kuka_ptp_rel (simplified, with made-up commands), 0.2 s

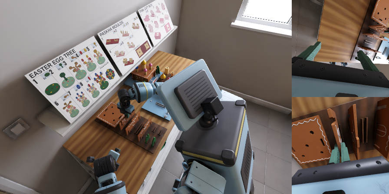R joints 126 -4 -93 47 -82 91 -40, 616 19 953, 0 1 -100, -100 -1 0, 6. L joints 123 78 -73 116 105 -85 46, 463 343 1039, 26 -31 -91, 5 -94 33, 110. Torso joints 380. Base. Camera 154 500 1858, 36 -57 -74, -86 -51 -1

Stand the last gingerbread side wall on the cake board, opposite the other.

R: PTP_REL {A1 3.66, A2 1.45, A3 1.91, A4 1.21, A5 1.53, A6 3.67, A7 -2.72}
R: GRIP(3.7)
L: PTP_REL {A1 0.01, A2 -0.06, A3 0.00, A4 0.00, A5 -0.02, A6 -0.01, A7 0.05}
